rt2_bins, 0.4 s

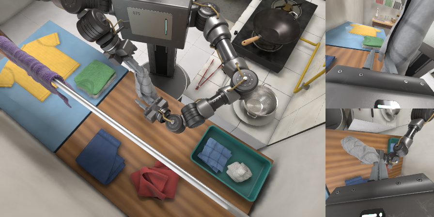R 463 40 1136, 7 57 -82, 10 81 57, 2. L 497 38 949, -47 -87 -18, -88 47 0, 28. Base. Camera 841 224 1751, -37 -9 -93, -22 98 -1

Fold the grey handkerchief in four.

0 128 128 128 128 128 128 255 128 128 128 128 128 128 255 128 128 128
